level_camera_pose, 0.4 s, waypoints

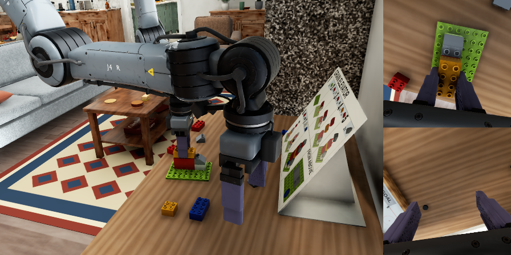R 71 308 407, 0 100 0, 50 0 86, 94. L -45 452 829, 0 100 -1, -17 -1 -99, 30. Base. Camera 1266, -2 41 91, 100 5 0
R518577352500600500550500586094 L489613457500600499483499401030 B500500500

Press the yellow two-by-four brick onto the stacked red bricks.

L489614457500600499483499401040
